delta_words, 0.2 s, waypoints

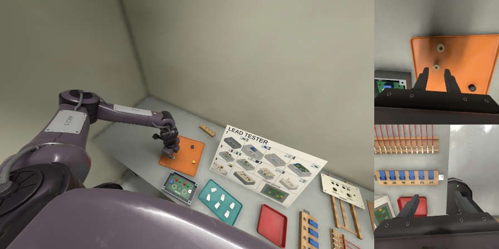R 446 595 -154, 0 100 0, -45 0 -89, 80. L -87 690 340, 0 100 0, 45 0 90, 35. Base. Head 20 50. Camera 756, 0 77 64, 100 0 0

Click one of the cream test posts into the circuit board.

R right 0 ccw 1 tipleft 1 L down 6 near 2 tipaway 0 B500500500
